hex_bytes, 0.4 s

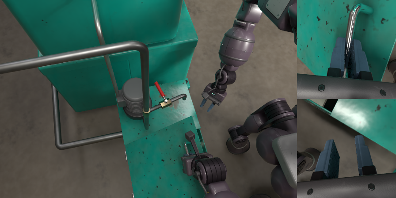R 273 1018 409, -33 82 -46, -78 3 62, 28. L 146 855 136, -20 92 34, 97 13 20, 10. Camera 1427, 0 92 40, 100 0 0

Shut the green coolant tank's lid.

800800800800800800B446C5B4BB069B07FE8ACED1
